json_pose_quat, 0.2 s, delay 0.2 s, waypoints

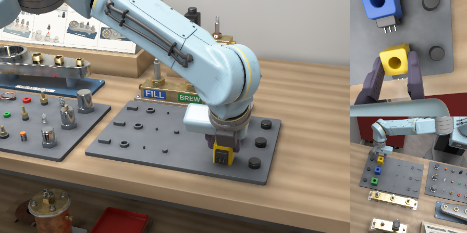R 452 -531 46, 43 1 -90, 3 -100 0, 33. Camera -237 -680 496, 82 31 -49, 34 -94 -3
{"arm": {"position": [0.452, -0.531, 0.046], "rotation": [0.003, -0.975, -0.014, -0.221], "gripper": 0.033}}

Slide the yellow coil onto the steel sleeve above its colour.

{"arm": {"position": [0.461, -0.529, 0.072], "rotation": [0.001, -0.975, -0.008, -0.220], "gripper": 0.024}}
